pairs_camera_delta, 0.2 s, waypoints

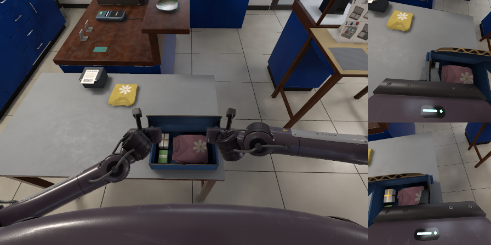R 135 28 686, 2 -19 98, 100 5 -1, 3. L -135 28 688, -1 -19 98, 100 -5 0, 3. Base. Head 0 57. Camera 791, 0 -54 -84

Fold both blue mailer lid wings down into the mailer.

R: position x=-1 y=+0 z=+1 rotation rx=+0.0 ry=-0.1 rz=-0.2 grip=+1 | L: position x=+1 y=+0 z=+0 rotation rx=-0.1 ry=+0.2 rz=+0.3 grip=+1 | base forward=+0 left=+0 turn_left=+0.0
